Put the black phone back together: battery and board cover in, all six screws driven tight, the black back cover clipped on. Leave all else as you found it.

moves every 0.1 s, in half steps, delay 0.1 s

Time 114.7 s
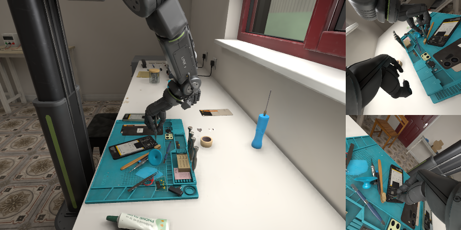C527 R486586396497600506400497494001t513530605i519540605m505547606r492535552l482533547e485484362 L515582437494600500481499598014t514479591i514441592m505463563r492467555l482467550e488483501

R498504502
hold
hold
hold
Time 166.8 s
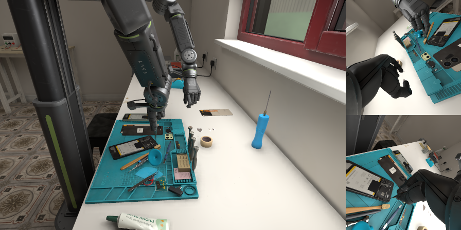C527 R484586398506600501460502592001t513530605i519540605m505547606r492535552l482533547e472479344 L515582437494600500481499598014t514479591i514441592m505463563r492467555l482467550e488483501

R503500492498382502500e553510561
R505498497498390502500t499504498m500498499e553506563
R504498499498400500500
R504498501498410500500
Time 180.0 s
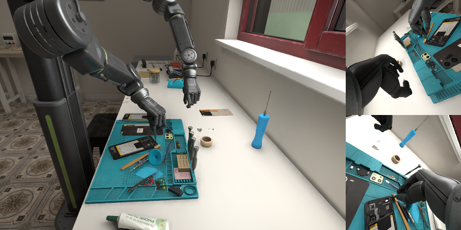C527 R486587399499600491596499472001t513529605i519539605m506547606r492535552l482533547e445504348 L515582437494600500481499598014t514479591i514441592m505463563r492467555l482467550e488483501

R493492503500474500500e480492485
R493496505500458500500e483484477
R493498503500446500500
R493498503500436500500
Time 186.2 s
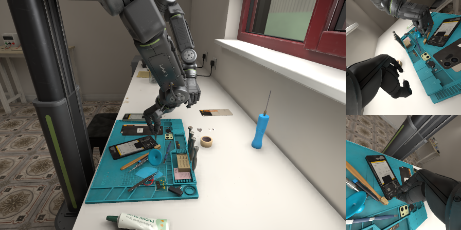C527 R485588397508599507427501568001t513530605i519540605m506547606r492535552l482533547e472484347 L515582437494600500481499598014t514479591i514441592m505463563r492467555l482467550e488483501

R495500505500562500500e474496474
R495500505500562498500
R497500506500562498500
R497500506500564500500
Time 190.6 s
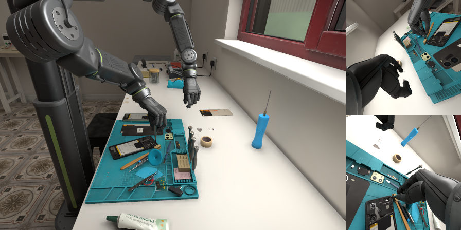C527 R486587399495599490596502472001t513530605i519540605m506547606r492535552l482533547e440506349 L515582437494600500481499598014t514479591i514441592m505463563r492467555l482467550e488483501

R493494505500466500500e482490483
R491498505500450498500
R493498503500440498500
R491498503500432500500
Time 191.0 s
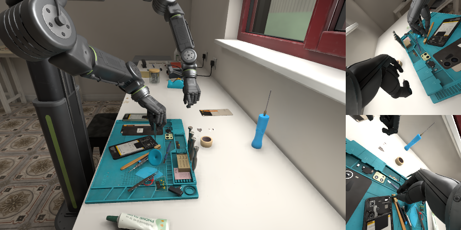C527 R486586400497599489599502490001t513530605i519540605m506547606r492535552l482533547e438504345 L515582437494600500481499598014t514479591i514441592m505463563r492467555l482467550e488483501

R493498503500426500500
R494500501500416500500e532450463
R492500499500408500500
R492498497500396500500
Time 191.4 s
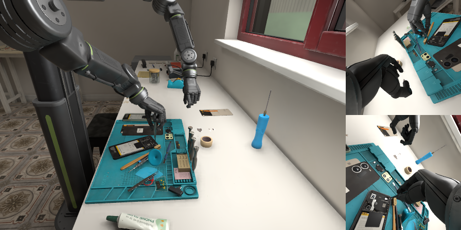C527 R485586400502599489595501532001t513530605i519540605m506547606r492535552l482533547e442496339 L515582437494600500481499598014t514479591i514441592m505463563r492467555l482467550e488483501

R490498498500388500500
R492498497502378500500e587434485
R492498497502372500500e615428502
R495498491502366500500e628428520
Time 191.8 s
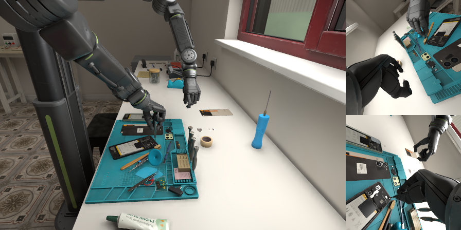C527 R484586401509599492558501581001t513530605i519540605m506547606r492535552l482533547e453487336 L515582437495600500481499598014t514479591i514441592m505463563r492467555l482467550e488483501

R496498485500364502500e612444532
R497500483498362502500e585466536
R495500481496364501500e568486541
R497500483494368501500e561498548
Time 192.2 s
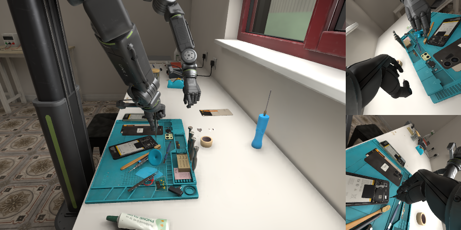C527 R484586400513599502487499599001t513530605i519540605m506547606r492535552l482533547e468480341 L515582437494600500481499598014t514479591i514441592m505463563r492467555l482467550e488483501

R500500488496374501500e562502556
R503500492496382501500t501505498m499497499e561504562
R507498495498390502500
R507498497498402500500
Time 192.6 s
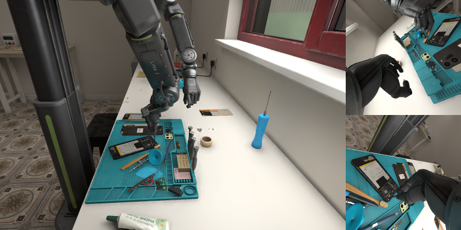C527 R484586398509599508427501568001t514530605i519540605m505547606r492535552l482533547e477480349 L515582437494600500481499598014t514479591i514441592m505463563r492467555l482467550e488483501

R507498497498410500500e534512552
R504498499498420500500
R504498501498428500500
R504498503498436500500e517514535
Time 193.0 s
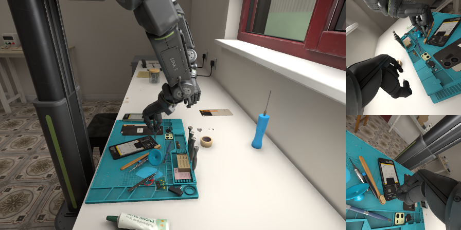C527 R484586397504599511403501524000t514530604i519540605m505547606r492535552l482533547e482482356 L515582437494600500481499598014t514479591i514441592m505463563r492467555l482467550e488483501

R504500503500444500500t499504499
R502500502500462500500
hold
hold
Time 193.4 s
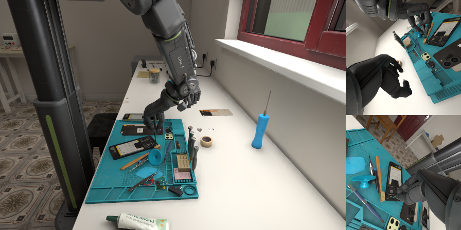C527 R485586397501599512400501496001t514530604i519540605m505547606r492535552l482533547e484483360 L515582437494600500481499598014t514479591i514441592m505463563r492467555l482467550e488483501

R498498502498498500500
hold
hold
hold
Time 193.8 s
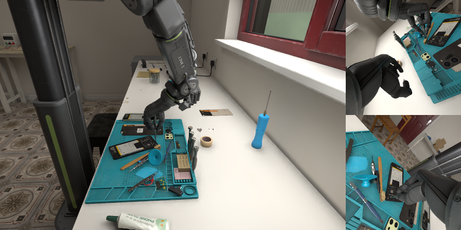C527 R485586397500599511400501494001t514530605i519540605m505547606r492535552l482533547e484483360 L515582437494600500481499598014t514479591i514441592m505463563r492467555l482467550e488483501

R500500502
R500504500
hold
R498504500t498504499
R498502502
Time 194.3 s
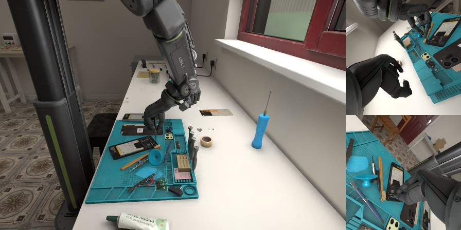C527 R485587397500599511400501494001t514530605i519540605m505547606r492535552l482533547e484484360 L515582437494600500481499598014t514479591i514441592m505463563r492467555l482467550e488483501

R498502502
hold
R498502502
hold
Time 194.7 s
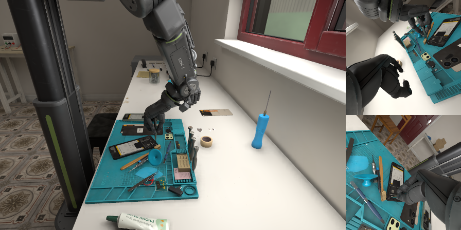C527 R485588397500599511400501494001t513530605i519540605m505547606r492535552l482533547e484484361 L515582437494600500481499598014t514479591i514441592m505463563r492467555l482467550e488483501

hold
hold
hold
hold
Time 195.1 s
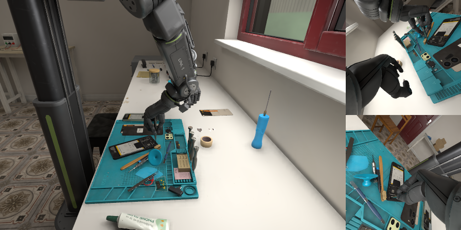C527 R485588397500599511400501494001t513530605i519540605m505547606r492535552l482533547e484485361 L515582437494600500481499598014t514479591i514441592m505463563r492467555l482467550e488483501

hold
hold
hold
R498494502
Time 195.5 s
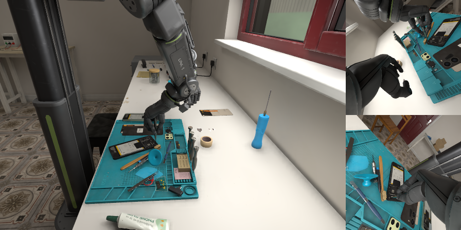C527 R485588397500599511400501494001t513530605i519540605m505547606r492535552l482533547e484485361 L515582437494600500481499598014t514479591i514441592m505463563r492467555l482467550e488483501

R498492502
R498488502
R498488502
R496492501
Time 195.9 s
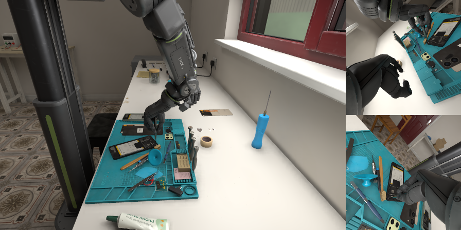C527 R485587397501599511400501494001t513530605i519540605m505547606r492535552l482533547e484484360 L515582437494600500481499598014t514479591i514441592m505463563r492467555l482467550e488483501

R496498501
hold
hold
hold
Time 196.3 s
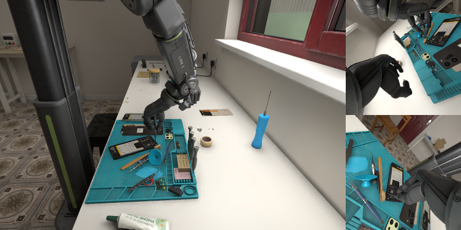C527 R485587397501599511400501494001t513530605i519540605m505547606r492535552l482533547e484484360 L515582437494600500481499598014t514479591i514441592m505463563r492467555l482467550e488483501

hold
hold
hold
hold
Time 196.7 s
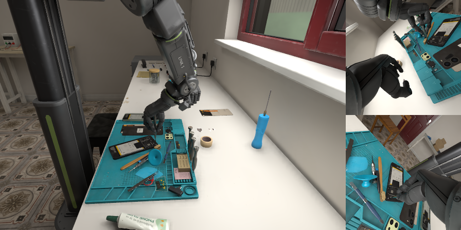C527 R485587397500599511400501494001t513530605i519540605m505547606r492535552l482533547e484484360 L515582437494600500481499598014t514479591i514441592m505463563r492467555l482467550e488483501

hold
R500500500
R500502500
R500504500
R500504500
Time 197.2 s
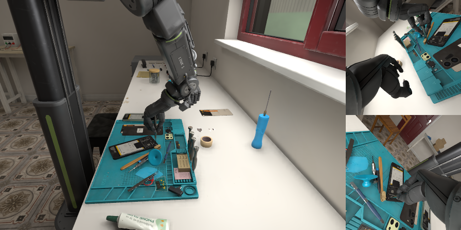C527 R485587397500599511400501494001t513530605i519540605m505547606r492535552l482533547e484484360 L515582437494600500481499598014t514479591i514441592m505463563r492467555l482467550e488483501

hold
R498502502
R498502502
hold
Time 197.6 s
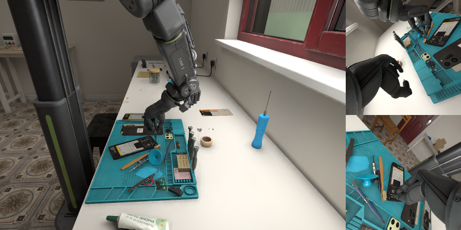C527 R485588397500599511400501494001t513530605i519540605m505547606r492535552l482533547e484484360 L515582437494600500481499598014t514479591i514441592m505463563r492467555l482467550e488483501

hold
hold
hold
hold
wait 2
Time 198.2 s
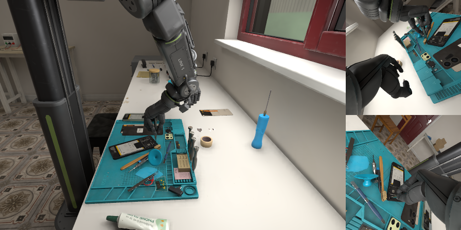C527 R485588397500599511400501494001t513530605i519540605m505547606r492535552l482533547e484485360 L515582437494600500481499598014t514479591i514441592m505463563r492467555l482467550e488483501

hold
R498500502
R498502502500502500500
R498502502500520500500
R496502501500538500500
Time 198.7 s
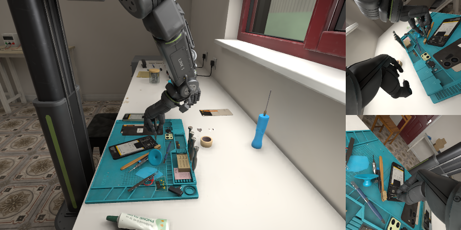C527 R485588397500599511400501495001t513530605i519540605m505547606r492535552l482533547e483485360 L515582437494600500481499598014t514479591i514441592m505463563r492467555l482467550e488483501

R494500501500554500500
R493500503500560500500e477498468
R493500503500562498500
R495500503500562498500
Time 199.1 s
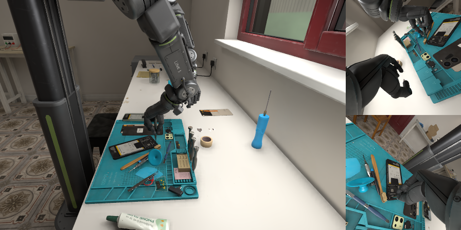C527 R485588397504599510403501523001t512530605i519540605m505547606r492535552l482533547e480485355 L515582437494600500481499598014t514479591i514441592m505463563r492467555l482467550e488483501

R493500505500562500500
R493500505500562500500
R495500503500564500500e471498467
R495500503500564500500
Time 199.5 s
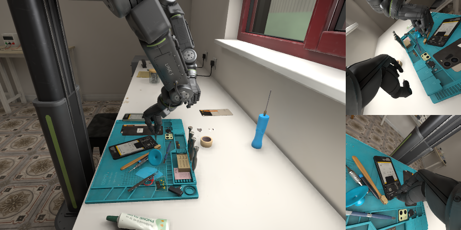C527 R484588397507599508416501554001t512530605i519540605m505547606r492535552l482533547e475484349 L515582437494600500481499598014t514479591i514441592m505463563r492467555l482467550e488483501

R497500506502564500500
R495500505502562500500
R495500505500562498500
R495500505500562498500e475496476
